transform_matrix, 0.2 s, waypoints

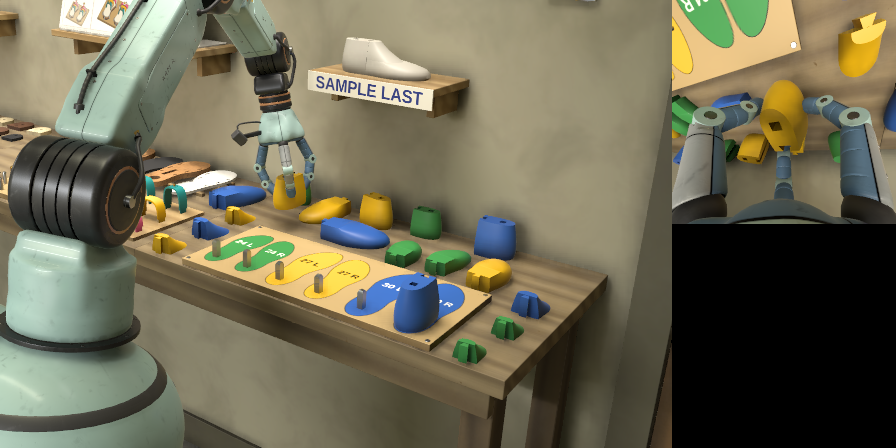R 544 142 80, 2 -21 -98, 74 66 -13, 46, tips 0 -31 146, 27 15 146, -27 15 146. Base. Camera -596 -747 552, 77 53 -35, 57 -82 3
matrix: -0.675 0.738 0.018 0.544 0.719 0.663 -0.207 0.142 -0.165 -0.127 -0.978 0.080; gripper: 0.046; thumb: 0.000 -0.031 0.146; index: 0.027 0.015 0.146; middle: -0.027 0.015 0.146
base: 0.000 0.000 0.000

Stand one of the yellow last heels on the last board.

matrix: -0.677 0.736 0.010 0.464 0.717 0.662 -0.218 0.081 -0.167 -0.140 -0.976 0.087; gripper: 0.032; thumb: 0.000 -0.019 0.142; index: 0.010 0.006 0.139; middle: -0.010 0.006 0.139
